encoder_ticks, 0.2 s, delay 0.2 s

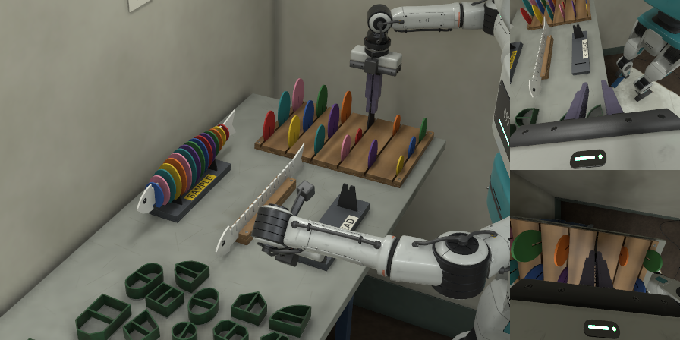R joints 94 94 -98 93 -91 86 -67, 348 -578 925, 0 0 -100, -91 41 0, 3. L joints 87 39 -87 60 133 -92 -93, 516 170 1011, -29 -65 -71, -91 40 0, 30. Torso joints 384. Base. Camera 563 1424 2007, 4 -84 -54, -100 -5 0
3112,3113,936,3101,1017,3026,1288,3,3038,2497,1056,2728,3556,997,993,30,384,0,0,2048

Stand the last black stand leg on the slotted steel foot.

3135,3113,983,3107,1019,3096,1294,0,3038,2497,1056,2728,3556,997,993,30,384,0,0,2048
